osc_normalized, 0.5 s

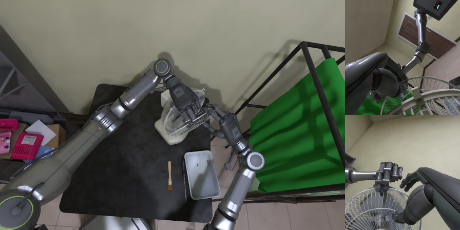R 746 188 420, -1 86 -51, 11 50 86, 68, tips 17 13 148, 28 99 149, 8 98 149, -12 48 78, -25 47 71. L 686 211 417, 16 -69 -71, 39 70 -60, 0, tips 18 -50 147, 27 -66 149, 7 -67 147, -12 -51 67, -26 -50 60. Camera 347 78 1097, 38 27 -88, 75 -65 12

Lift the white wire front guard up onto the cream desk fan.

[0.000, 0.000, 0.000, 0.000, 0.000, 0.000, -0.19, 0.000, 0.000, 0.000, 0.000, 0.000, 0.000, 0.000, 0.000, 0.000, 0.000, 0.000, 0.000, 0.000, 0.000, 0.000, 0.000, 0.000, 0.000, 0.000, 0.000, 0.000, 0.61, -0.002, 0.095, 0.002, 0.008, -0.069, 0.002, 0.001, -0.074, 0.009, 0.003, 0.016, 0.028, -0.003, 0.012, 0.025]
